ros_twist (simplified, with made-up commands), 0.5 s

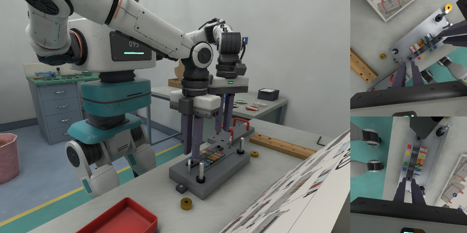R 473 -114 81, -1 0 -100, 99 -12 -1, 17. L 503 35 112, 1 0 -100, -64 -77 0, 18. Base. Camera 699 -529 344, -53 78 -32, 82 57 1

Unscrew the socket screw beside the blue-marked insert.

right_twist: {linear: {x: 0.002, y: 0.002, z: -0.043}, angular: {x: 0.01, y: 0.00, z: -0.01}}
right_gripper: {position: 0.000}
left_twist: {linear: {x: 0.009, y: 0.154, z: 0.034}, angular: {x: 0.00, y: 0.00, z: 0.00}}
left_gripper: {position: 0.018}
cmd_vel: {linear: {x: 0.000, y: 0.000}, angular: {z: 0.000}}
